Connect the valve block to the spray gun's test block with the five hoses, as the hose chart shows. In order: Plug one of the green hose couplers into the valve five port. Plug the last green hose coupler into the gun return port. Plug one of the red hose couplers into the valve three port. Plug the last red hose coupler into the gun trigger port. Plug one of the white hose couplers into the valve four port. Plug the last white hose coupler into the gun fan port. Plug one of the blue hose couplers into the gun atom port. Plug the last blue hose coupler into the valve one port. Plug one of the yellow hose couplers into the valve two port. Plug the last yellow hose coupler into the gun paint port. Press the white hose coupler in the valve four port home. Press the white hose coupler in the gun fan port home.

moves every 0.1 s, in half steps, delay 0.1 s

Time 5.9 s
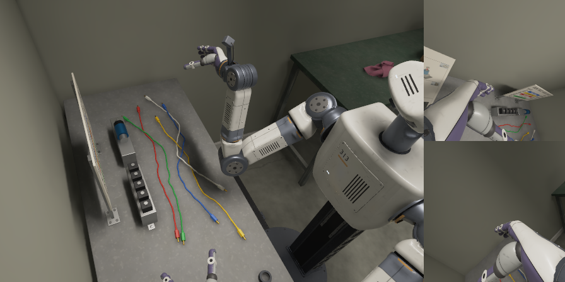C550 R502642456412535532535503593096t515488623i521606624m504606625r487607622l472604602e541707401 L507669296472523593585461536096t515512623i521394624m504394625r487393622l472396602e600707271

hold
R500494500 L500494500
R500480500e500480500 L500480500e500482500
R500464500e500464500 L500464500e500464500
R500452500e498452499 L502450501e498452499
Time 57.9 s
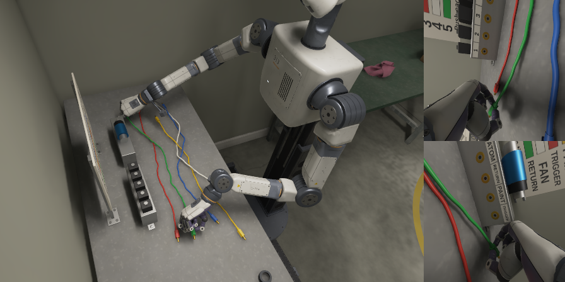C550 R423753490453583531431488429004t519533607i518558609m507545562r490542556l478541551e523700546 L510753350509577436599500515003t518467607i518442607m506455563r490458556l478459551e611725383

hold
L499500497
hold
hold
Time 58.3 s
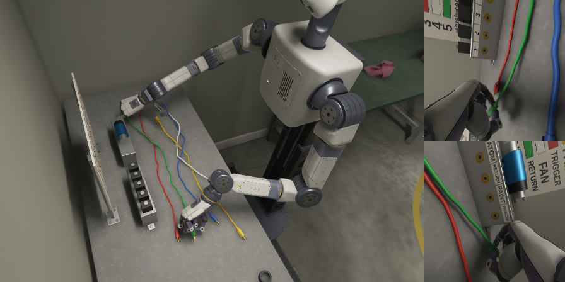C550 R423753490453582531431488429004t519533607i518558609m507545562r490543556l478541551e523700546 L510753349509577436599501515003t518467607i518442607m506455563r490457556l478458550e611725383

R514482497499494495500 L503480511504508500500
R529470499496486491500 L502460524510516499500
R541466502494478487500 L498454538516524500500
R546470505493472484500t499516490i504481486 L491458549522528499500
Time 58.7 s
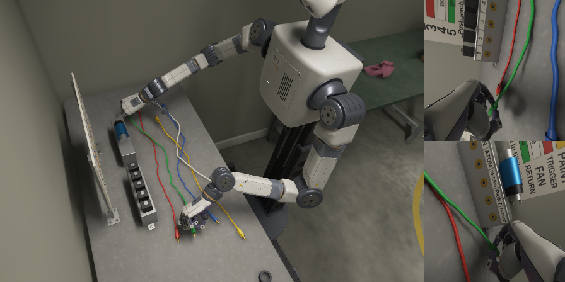C550 R427750489454585527435489425004t519533607i518558609m507545562r490543556l478541551e522694553 L509748353504579439600500507003t518467607i518442607m506455563r490457556l478458550e612724380

R545470504493468481500t499517490i504481485 L486464554523530497500
R540472499492468479500t500518489i505480484 L481472554523532497500t501489493i502509496
R540476496493468477500t501518489i504481486 L477482554522534495500t500490494i501508497m500499499
R540476492495468478500 L476484551522534495500t501489493i502509496
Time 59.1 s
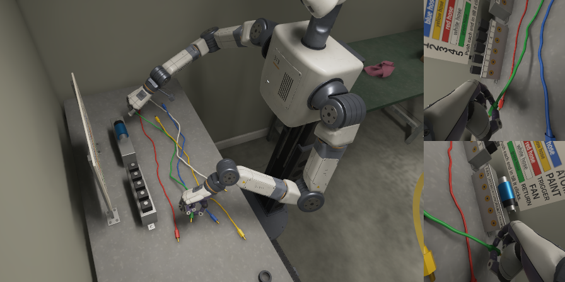C550 R436744489461591513452492413003t517533607i519556607m507545562r490543556l478541551e520680563 L506741364493588453599499485003t518467606i519442607m506455563r490457556l478458550e609723375

R541478487496468479500t502519487i504483488 L474486554520534494500t501487492i502511495
R541480483495466481500t502521485i503486491 L476490555519534493500t501485491i502512493
R541482478497466482500i502490497 L471494555516536493500t501486492i501512494
R540486473499464486500t504517488i501493502 L468494556512538496500t502486491
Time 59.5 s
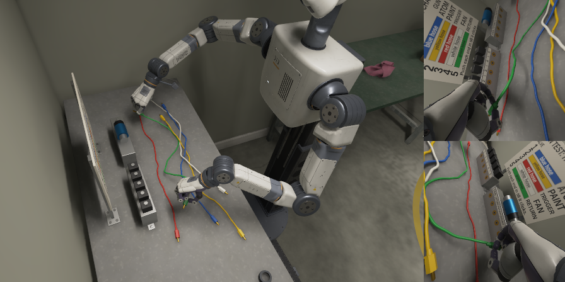C550 R446740485474596502476496403000t516537605i521546597m507545562r490543556l478541551e518674565 L500739378487594469591498458003t517466606i518442607m506454562r490457556l478458550e602721371

R540490466502462489500t504517489 L467496557509538496500t502484490i503514492
R538494460502462492500t501505501i498505510m500499512r501497510l501498509 L465498558507538497500i503513493
R533498454503464495500t501505499i498508509 L465502558503538499500i503514492
R526502453503464499500t502512494i499501505m500499508r500498507l501498506 L464504555498538503500t502481488i503516490
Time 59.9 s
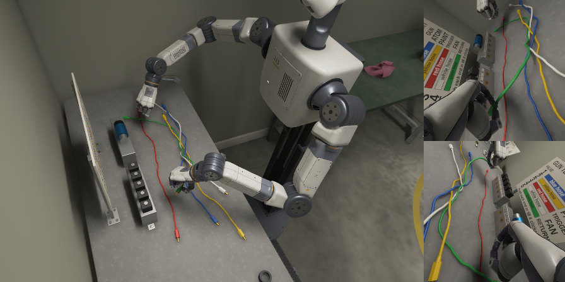C550 R453738479479598498499498400000t516536609i521546601m507543568r490541560l479540555e515676561 L493739388483596476578498437003t518466606i518442607m506454562r490457556l478458550e593718370

R514504469502476501500t504523485i502490496m499500500r499500500l500500499 L476504535498526503500
R505502489t503519488i503486491m500500497r500500497l501500497 Lt502480487i504518490
Rt502512493i502490494m500500497r500500497 Lt502480488
R502498501500500500500t501505497i501496498m500500497r500500497l501501498 L502498501500500500500t502485491i502514493
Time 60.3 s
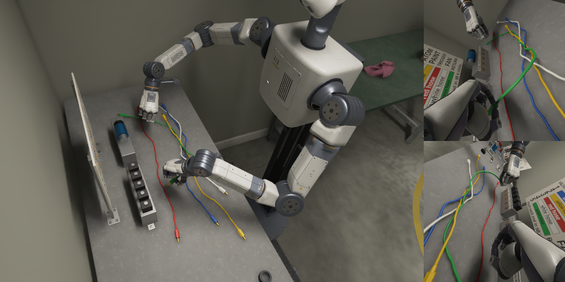C550 R456739473479598497513499401000t517542607i519551608m506543571r490540563l479539557e513677558 L489739394478595478567499426003t517466606i519442607m506454562r490457556l478458550e589717370

R500500500t501501498i501499499m500500497r500500497l500500498 Lt501489494i502509496r500499499l500499500
Ri500500499m500500497l500500498 Lt501490494i502508496
Rm500501498r500501499l500501499
hold
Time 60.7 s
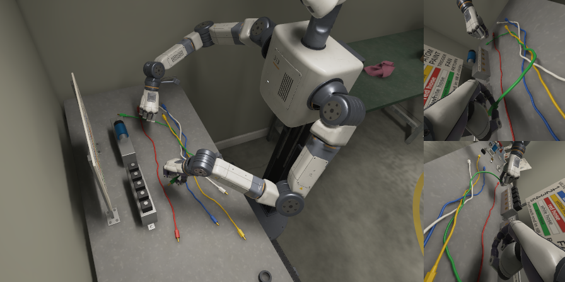C550 R456739473479598497513499401000t517540607i520552607m506544567r490540560l479539554e513678558 L489739394478595478567498426003t517466606i519442608m506454562r490456555l478458550e589717370

Rm500500501
R501500494499498502500 L501496505501502498500
R503506476497492505500r500500501 L505488522505504496500
R501512461494484510500l500499501 L502482539510508492500
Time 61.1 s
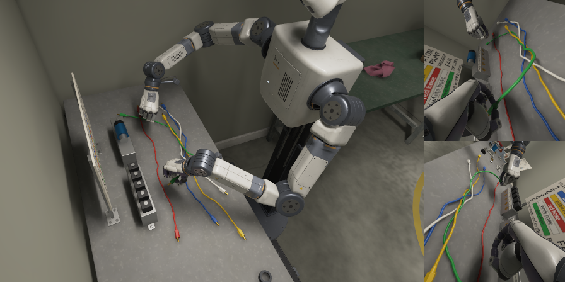C550 R456739472478597496514499401000t517540606i519552607m507544568r490541560l479541554e513678557 L489739395479595479567498425003t517466606i520442608m506454562r490456555l478457550e588717370

R492520455494480517500 L492486551513512487500e458486503
R486522458493480524500 L476496555514516485500e442474495
R483522466491482530500 L458510557510520487500e433466494
R483518473490486531500 L448522550505522496500i501509496r500500501l501501501e434462490
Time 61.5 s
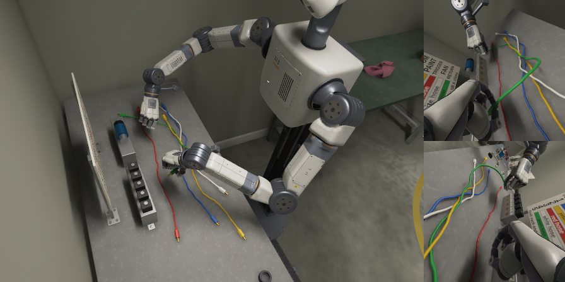C550 R454743463466593487528497404000t517540606i519552607m507544568r490541561l479540555e512684553 L487737406485598489559499419003t517466606i520442608m506454562r490456555l478457550e578712370

R485516482491488534500 L448528536498522508500t502487493i501511495e448466485
R488514486491490534500 L453530520491518518500t502485491i501513493m500501501e469478493
R489514487489492533500 L460530508488514523500t503483490i502515492
R489514487489492533500 L466526503489512526500t503482489i501516491
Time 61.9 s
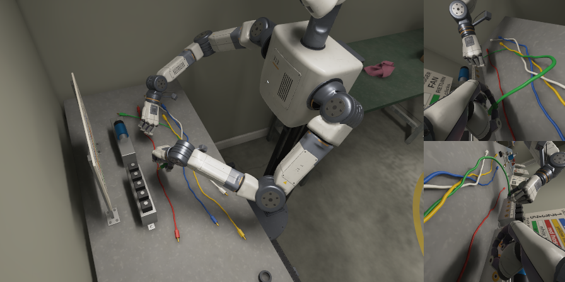C550 R450745459447582478536498407000t517540606i519552607m507544568r490541561l479540555e515688552 L476743413478597488547499412002t516466606i522443608m506455563r490457556l478458551e570707369

R488514488489492533500 L471524498489510526500t504480487i499517489
R486514489490494529500t500502499 L473524498491506523500i503518489
R487514490491496523500 L474522496491504518500t504480487
R486512492493498519500 L476520493493502515500t504481488i503517490
